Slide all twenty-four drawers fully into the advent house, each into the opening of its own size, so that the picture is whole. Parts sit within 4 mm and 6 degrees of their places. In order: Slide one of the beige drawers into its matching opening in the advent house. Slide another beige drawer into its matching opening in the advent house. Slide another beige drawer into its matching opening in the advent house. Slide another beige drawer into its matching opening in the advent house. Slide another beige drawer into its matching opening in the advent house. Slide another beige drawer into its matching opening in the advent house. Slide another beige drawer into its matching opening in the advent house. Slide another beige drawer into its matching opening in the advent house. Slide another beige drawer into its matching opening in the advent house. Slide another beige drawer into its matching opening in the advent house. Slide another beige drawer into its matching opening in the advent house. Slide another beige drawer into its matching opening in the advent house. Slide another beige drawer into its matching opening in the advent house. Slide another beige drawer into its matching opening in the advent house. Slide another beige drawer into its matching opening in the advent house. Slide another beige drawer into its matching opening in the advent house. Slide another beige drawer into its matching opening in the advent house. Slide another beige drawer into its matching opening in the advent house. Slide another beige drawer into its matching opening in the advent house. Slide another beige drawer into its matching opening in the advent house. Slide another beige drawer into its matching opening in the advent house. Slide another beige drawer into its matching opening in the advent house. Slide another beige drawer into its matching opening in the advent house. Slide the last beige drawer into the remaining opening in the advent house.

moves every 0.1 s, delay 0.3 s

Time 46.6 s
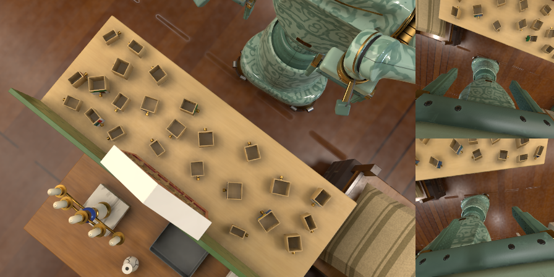C585 R515725353500600500415500553110e483701409 L575714299501600500415501553110e643687295

hold
B501500500
B504499499
R500500500 L500500500 B507497497
B511496495
B514495494
B517494493
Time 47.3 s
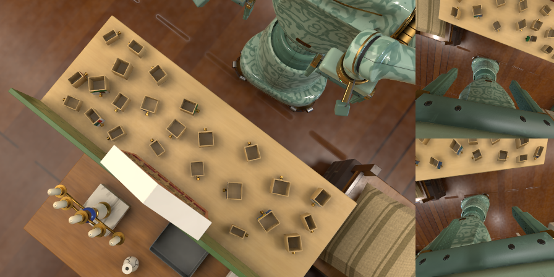C585 R514724353500600500415500553110e482701408 L574714298501600500415501553110e641687293

B520494492
B522493491
B523492490
B524492490
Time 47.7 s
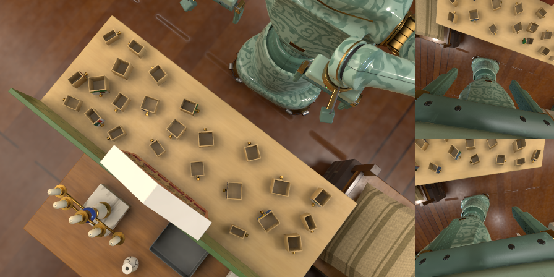C585 R507725350500600500416500555110e476701406 L566714294501600500417501555110e633687288

B526491490
B526491490
B525492490
B524492490
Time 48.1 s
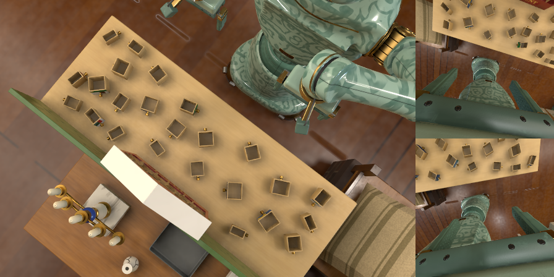C585 R498725347501600500418500557110e470701404 L555714289501600500418501557110e624687282

B523492491
B520493492
B518494492
B515495493
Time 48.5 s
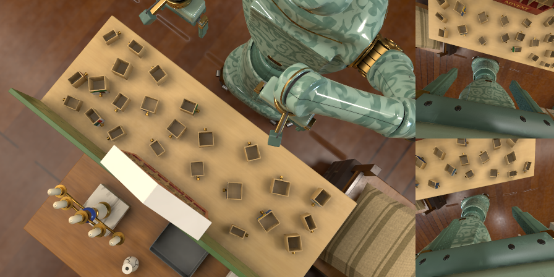C585 R486725342501600500420500560110e459701400 L542714283501600500420501560110e608687273

B512496495
B509497497
B505498498
hold
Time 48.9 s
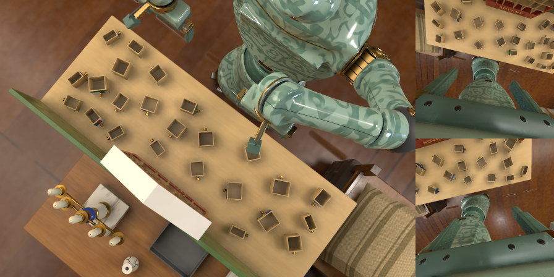C585 R480725340501600500421500562110e454701399 L533714280501600500421501562110e600687268

hold
hold
hold
hold
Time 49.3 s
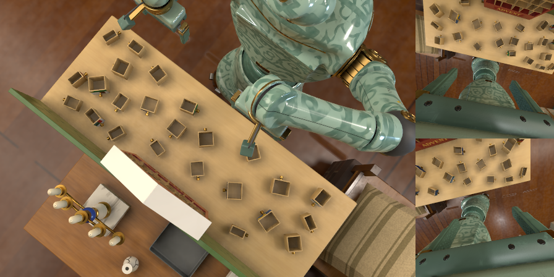C585 R478725340501600500421500562110e453701398 L532714279501600500422501562110e599687267

hold
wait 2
L500500501
L499501501501499501500
L498503502502498502500e502502498
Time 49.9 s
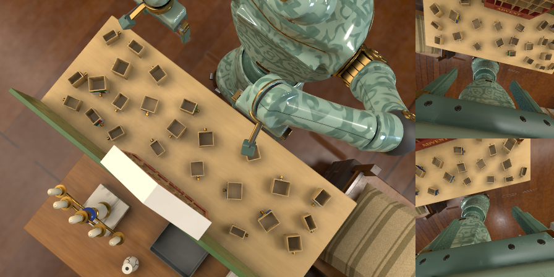C585 R479725340501600500421500562110e453701399 L532714279501600500422501562110e599687267

L496504503503497503500
L494505505504496504500e503502497
L493507507506495504500e504501497
L492507510508493505500e504504494
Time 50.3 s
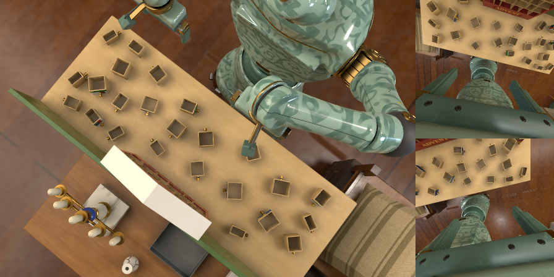C585 R479725340501600500421500562110e453701398 L531715280498600503420497560110e599688266

L490507512510491506500e505505493
L489507515513489507500e506506492
L487505519516487507500e506507492
L486503522519485506500e506507492
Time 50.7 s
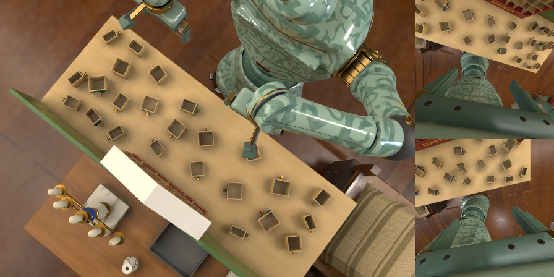C585 R479725340501600500421500562110e453701398 L528718283492599512415487552110e600688265

L485500525522483506500e507508491
L484496527526480505500e508509490
L484491528530477502500e509510490
L484486528534475500500e509511489
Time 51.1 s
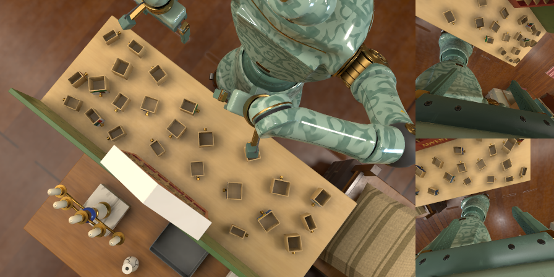C585 R478725340501600500421500562110e453701398 L521721294476590536408466522110e604692261

L483481525538474497500e510511489
L482476520543472494500e511512489
L482472512546471491500e511512490
L481471503549471487500e511513490
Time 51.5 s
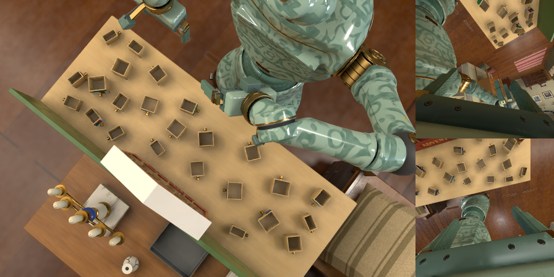C585 R478725340501600500421500562110e453701399 L513715306457565563410470470110e607696256

L481471493552471484500
L481475483555471482500
L482482473556472480500
L484491464557473479500
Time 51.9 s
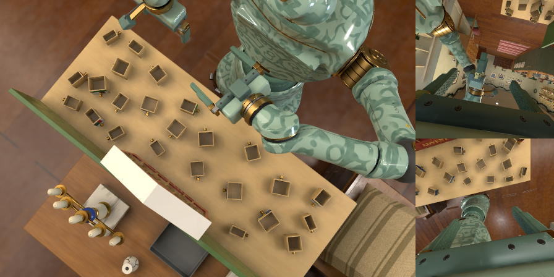C585 R478725340501600500421500562110e453701399 L506704308437530572429517431110e610700253

L487502457557473479500
L490513453557474478500
L495524452556474479500
L500534452554473479500e512513494
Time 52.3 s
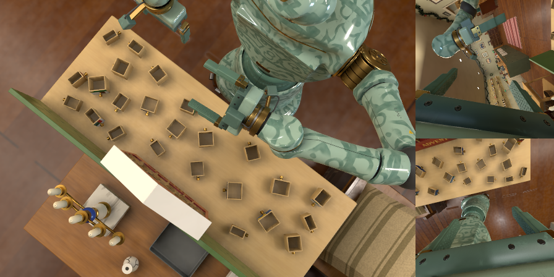C585 R478725340501600500421500562110e453701399 L497699292411498546481592466110e617707249

L507543455551473480500e511509497
L513550461548473481500e509510497
L519553467544473482500
L524555473539473483500
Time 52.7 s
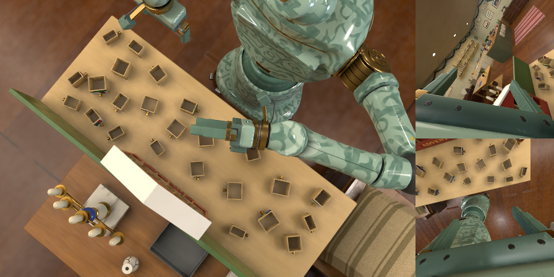C585 R478725340501600500421500562110e453701399 L496711274401505512509593537110e620712247

L528554479535474484500e508507499
L532552484531475484500e508509498
L533547490527477485500e506507499
L533542494523478486500e505506499
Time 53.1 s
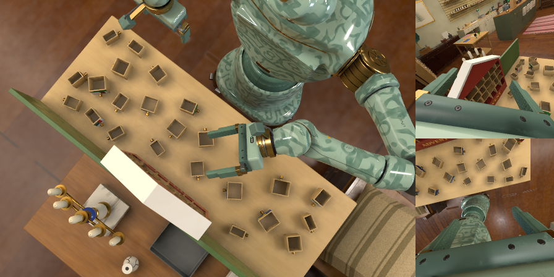C585 R478725340501600500421500562110e453701399 L505734260407534483502548588110e625716246

L532537497519480487500e504504500
L529530499515483488500e503503500
L526525501512485490500e502502500
L522519501509488492500e503502500
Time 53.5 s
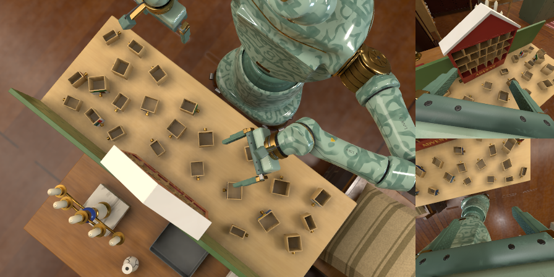C585 R479725340501600500421500562110e453701398 L521757255428564473472510596110e629721245

L518514501507491493500e502502500
L513510501504493495500e501502499
L507506501502496497500
L503502501
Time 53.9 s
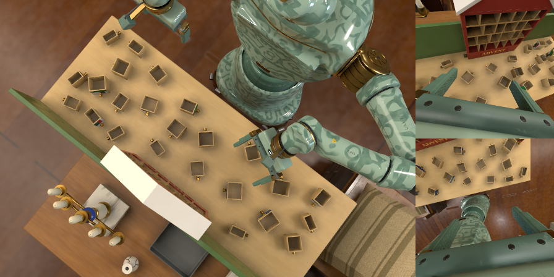C585 R479725340501600500421500562110e453701398 L531766255443577471455501589110e631722245

hold
hold
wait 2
L500498501
hold
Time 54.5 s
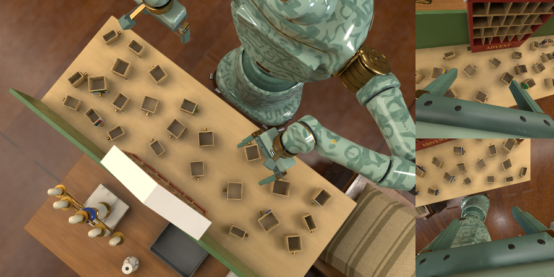C585 R479725340501600500421500562110e453701398 L533768255446579470452500588110e631722245

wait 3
R501500500
R502502499500501499500
R504503498500502498500e499501500
R506504497499503496500e499501501
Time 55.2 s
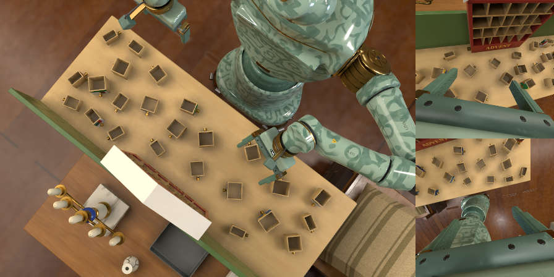C585 R479725340501600500421500562110e453701398 L533767255446579470452500588110e631722245

R508505497499503495500e498503500
R510507496499504494500e497504500
R513508494499506492500e497504500
R517508493499508490500e497505499
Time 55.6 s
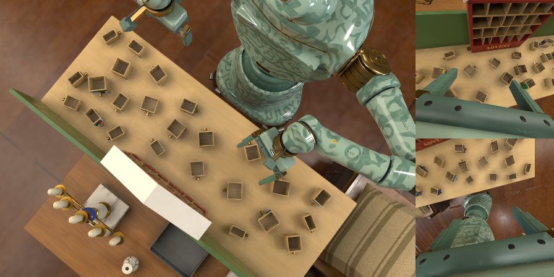C585 R481727338506600499424505565110e452702398 L533767255446579470452500588110e631722245

R521508493499509488500e497505499
R524507492500511485500e496506500
R528505492501513482500e495507499
R533503491502515479500e495508499
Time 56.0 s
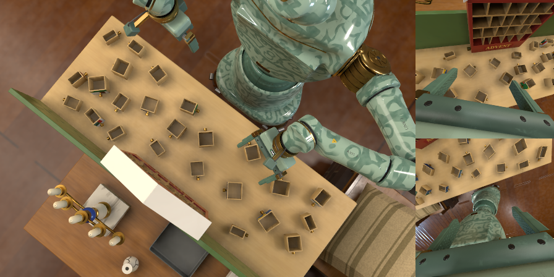C585 R487730336518598497432514572110e451703398 L533767255446579470452500588110e631722245

R536499491505518476500e495508500
R538494491508520474500e495508500
R539489490511522471500e495509500
R538484489515525468500e495510500
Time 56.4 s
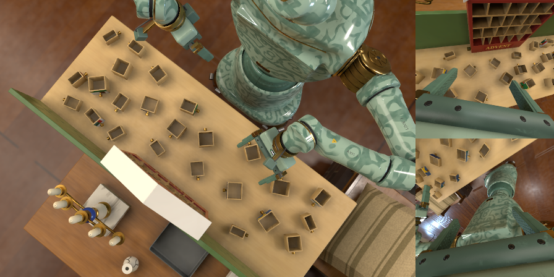C585 R502732331548588493460529587110e449707397 L533767255446579470452500588110e631722245

R535478487520526466500e494511500
R530472484524527464500e494511500
R525469479529528461500e494511501
R516468476534528459500
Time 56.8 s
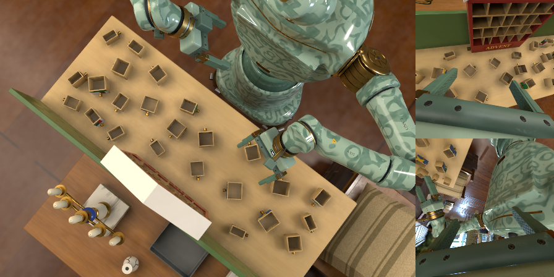C585 R519725326579560486506515599110e447710396 L533767255446579470452500588110e631722245

R506469471538528458500
R496472466541527457500
R486479462543526457500
R477489459544526456500
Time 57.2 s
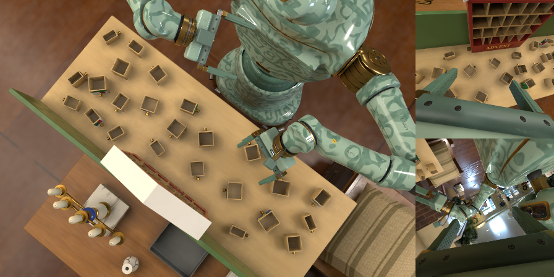C585 R526712315593517467537452579110e445714396 L533767255446579470452500588110e631722245

R470500458544527456500
R464512460544526457500
R461524466543525458500
R461535472542526459500e496510501
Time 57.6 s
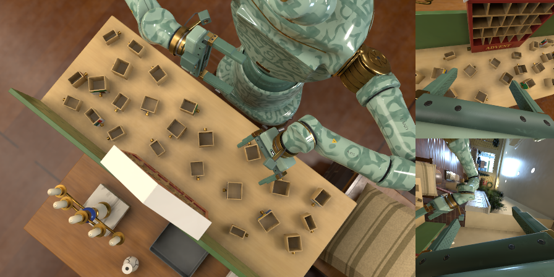C585 R519706299579493439511404524110e444717397 L533767255446579470452500588110e631722245

R462542480540526462500e497509499
R463546488537527465500e498505501
R466548496533526471500
R469546503529526476500
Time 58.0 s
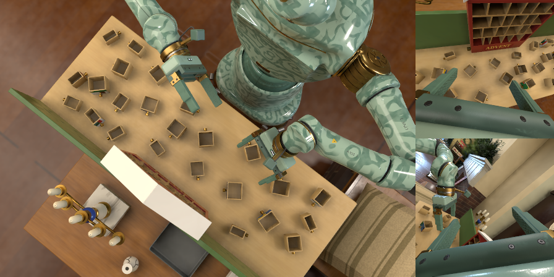C585 R500721284542506409441426467110e442721397 L533767255446579470452500588110e631722245

R471544508526525480500e500500500
R474541513524524483500e500501499
R478537517522522487500e500499499
R481533519520521489500e500498499
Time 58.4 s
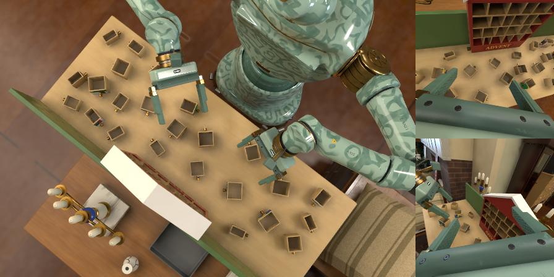C585 R486742285514537408407472475110e442722397 L533767255446579470452500588110e631722245

R484529520517519491500e500499499
R487526521515517493500e500500499
R488521519513515495500e500499499
R490517517511513496500e500500498
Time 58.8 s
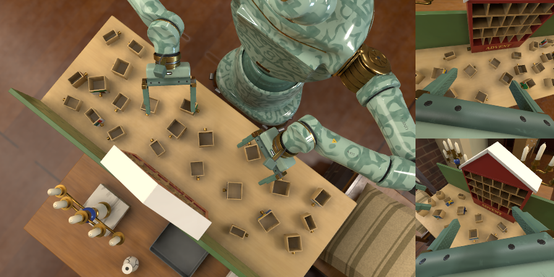C585 R478756292498560420400493498110e442722397 L533767255446579470452500588110e631722245

R493513515509510497500e500500499
R495510513507508498500e500499500
R496507510505506499500e501498499
R498504506504504499500e500498499
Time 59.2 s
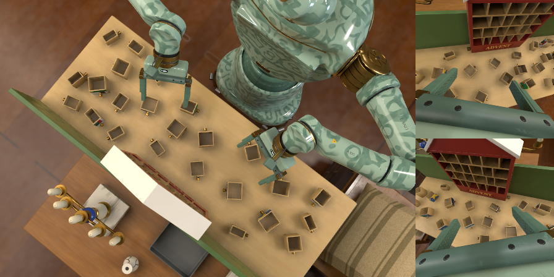C585 R473765301487575435402500520110e441723397 L533767255446579470452500588110e631722245

R499501503e500500499
hold
hold
hold
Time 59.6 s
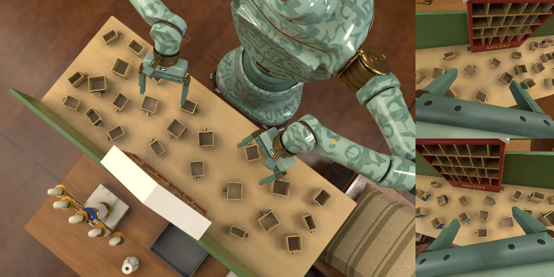C585 R471768304484579441404500527110e442723397 L533767255446579470452500588110e631722245

hold
hold
R501499500
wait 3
R502509497500501500460 L502509503500501500473
R503521493502503500500 L503522506501502499500
R504538486505508499500 L505540509503505496500
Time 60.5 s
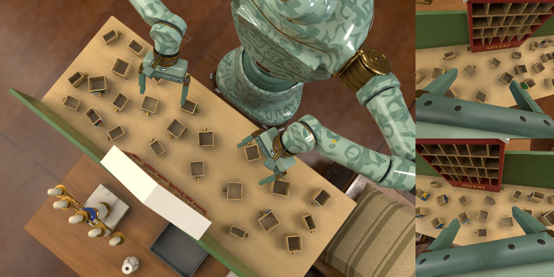C585 R471767304484579441404500527110e442723397 L533767255446579470452500588110e631722245

R506553482507513497500 L507554513504509493500
R507561481508517496500 L508562515504512491500
R507564482509519495500 L509565516504514490500
R507563483509517495500 L510564515503512490500e489527493
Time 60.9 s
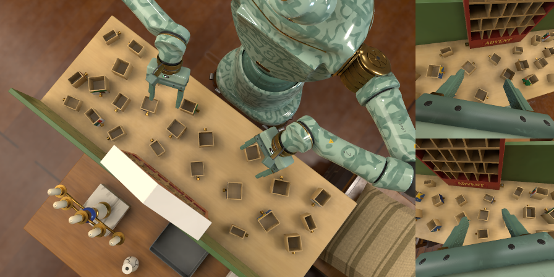C585 R472777301481581445406500533070e441724388 L534778258447581474456500590083e630727243

R507558485507514496500 L511557514503509492500e488524496
R504544491504509498500 L512539514502506495500
R502528496501504499500 L512520513
R501513500 L508507509
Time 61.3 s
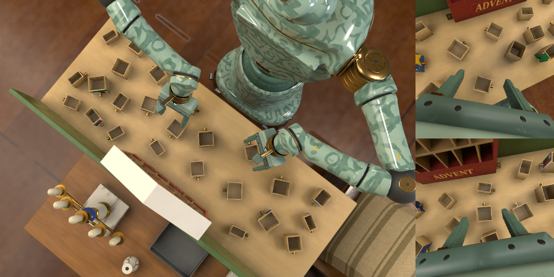C585 R476808292474590465419500558070e445735359 L538809265457590489475500597083e625742239

R501503500 L503501503500500500500
hold
hold
R499504500 L500504500
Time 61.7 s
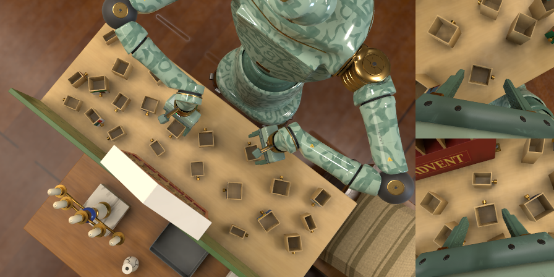C585 R476819290473591468422499563070e447740356 L542818269459591492479499598083e626746239

R498509500500501500500 L499510499
R498513499 L498516499500500501500
R498516498 L498519499
R498518498 L498521499
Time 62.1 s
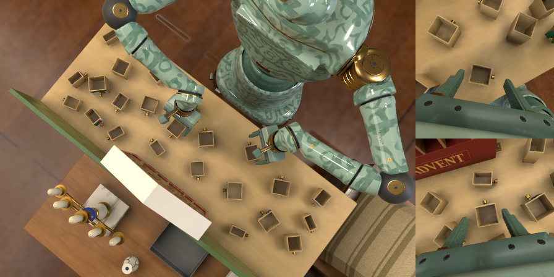C585 R476820290474591468422499563070e447741355 L542819269460591492479499598083e625747239

R498517498 L497520500
R499513499 L498516500
R500509500 L499510500
R500505500 L500506500
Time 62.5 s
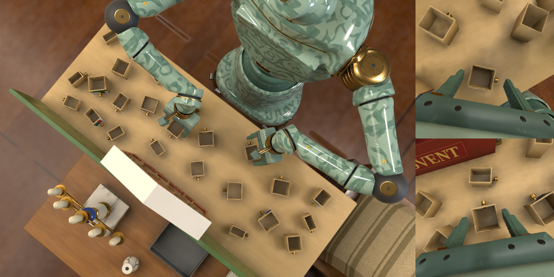C585 R475827289473591469423499564070e447745354 L541827268459591492479499598083e624752239

R500503500500500500460 L500503501500500500460
R500501500500500500460 L500501501500500500460
R500500500500500500460 L500500500500500500460
R500499501500500500490e501495498 L500499500500500500490
